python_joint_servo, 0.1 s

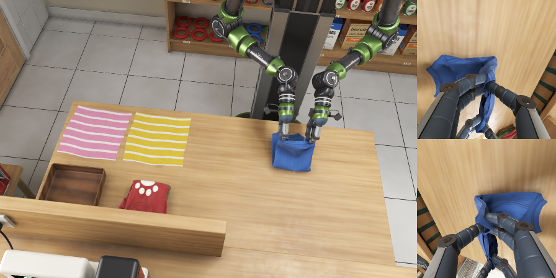R joints -48 -24 115 -55 -50 -108, 384 -35 121, 40 9 -91, -91 3 -40, 0, tips 0 -5 141, 12 7 144, -12 8 144. L joints -43 -28 117 -55 -47 -109, 381 73 121, 41 -8 -91, 91 6 41, 0, tips 0 7 142, 12 -8 145, -12 -7 144. Torso joints 727. Base. Camera 1259 -281 1356, -56 -3 -83, -11 99 4
right.servo_j([-0.843, -0.424, 2.000, -0.964, -0.881, -1.882])
right.gripper.move(0.000)
right.move_thumb(0.000, -0.005, 0.141)
right.move_index(0.012, 0.007, 0.144)
right.move_middle(-0.012, 0.008, 0.144)
left.servo_j([-0.746, -0.494, 2.042, -0.955, -0.813, -1.900])
left.gripper.move(0.000)
left.move_thumb(0.000, 0.007, 0.142)
left.move_index(0.012, -0.008, 0.145)
left.move_middle(-0.012, -0.007, 0.144)
torso.move(0.727)
base.move(0.000, 0.000, 0.000)

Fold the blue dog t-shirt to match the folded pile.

right.servo_j([-0.965, -0.476, 1.959, -1.146, -0.926, -1.649])
right.move_thumb(0.000, 0.007, 0.135)
right.move_index(0.012, -0.002, 0.140)
right.move_middle(-0.012, -0.003, 0.140)
left.servo_j([-0.879, -0.546, 1.999, -1.156, -0.863, -1.648])
left.move_thumb(0.000, -0.007, 0.135)
left.move_index(0.012, 0.003, 0.140)
left.move_middle(-0.012, 0.004, 0.140)
